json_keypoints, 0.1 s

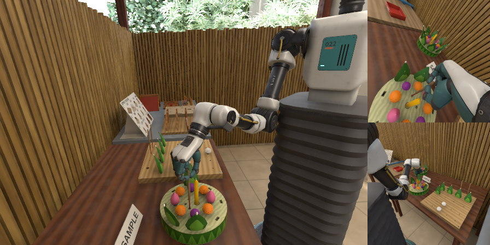R 573 -219 136, 10 7 -99, 100 0 10, 0, tips 18 35 107, 19 53 108, 6 44 69, -10 41 61, -21 40 56. Base. Camera 888 131 493, -62 -71 -33, -74 67 -4
{"arm": {"points": [561.5, -228.0, 255.4, 563.4, -219.1, 135.3, 583.3, -219.2, 137.3], "thumb": [18.0, 35.0, 106.6], "index": [18.9, 53.1, 108.0], "middle": [6.3, 43.5, 68.6], "ring": [-9.6, 40.8, 61.3], "little": [-21.5, 40.3, 55.6]}, "base": [0.0, 0.0, 0.000]}

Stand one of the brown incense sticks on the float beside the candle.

{"arm": {"points": [561.9, -225.1, 254.7, 563.7, -216.3, 134.7, 583.6, -216.3, 136.6], "thumb": [18.5, 36.2, 106.4], "index": [18.7, 51.4, 106.9], "middle": [6.2, 43.5, 69.0], "ring": [-9.7, 40.5, 61.4], "little": [-21.1, 39.8, 55.9]}, "base": [0.0, 0.1, 0.000]}
